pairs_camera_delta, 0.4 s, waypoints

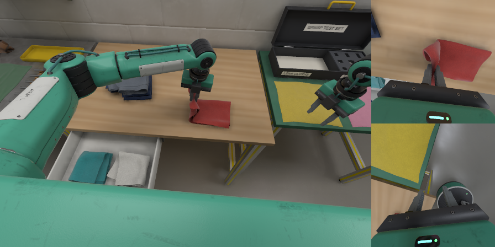R 467 -26 617, -1 53 85, 42 77 -48, 50. L 34 -105 720, -9 53 85, 98 18 -1, 9. Base. Head 5 57. Camera 1438, 0 -54 -84

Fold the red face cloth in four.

R: position x=+0 y=+1 z=+1 rotation rx=+0.0 ry=+0.4 rz=+0.2 | L: position x=+40 y=+3 z=-14 rotation rx=+1.2 ry=-5.3 rz=+3.5 grip=-4 | base forward=+0 left=+0 turn_left=+0.0
